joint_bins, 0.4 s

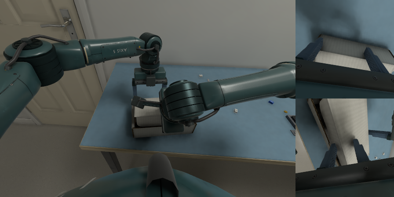R joints 90 24 -96 129 -125 89 8, 388 -29 100, 51 8 -86, 85 13 52, 40. L joints 88 11 -96 67 -80 88 64, 506 27 58, -17 -1 -99, 16 -99 -1, 100. Torso joints 331. Base. Head 4 46. Camera 109 6 460, 69 5 -72, 7 -100 0

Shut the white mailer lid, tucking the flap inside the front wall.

124 130 135 117 158 123 113 138 128 128 128 128 128 128 128 232 128 128 128 128 128 128
